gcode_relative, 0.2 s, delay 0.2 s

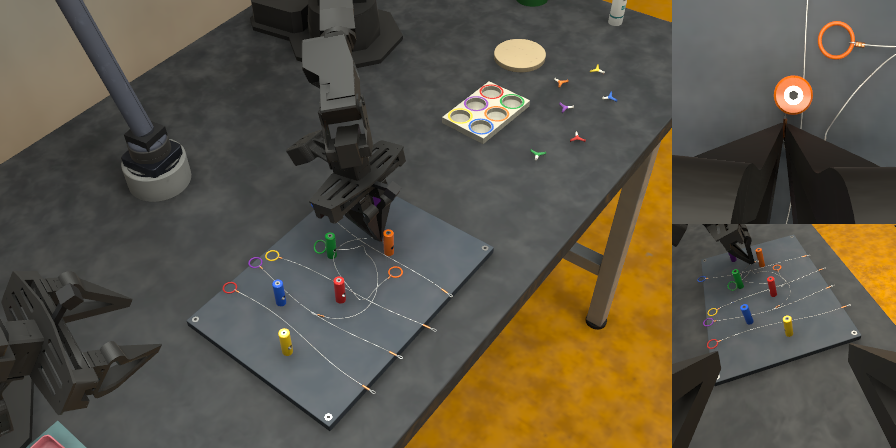R 306 -329 193, 30 76 -58, 91 -40 -6, 66. L 374 33 22, 22 -4 -98, -16 -99 0, 1. Camera 759 -598 819, -40 56 -72, 85 52 -7

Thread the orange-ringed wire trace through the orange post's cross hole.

T2 G91 G1 X2.4 Y-0.4 Z0.6 A0.0 B0.0 C0.0 S23.0
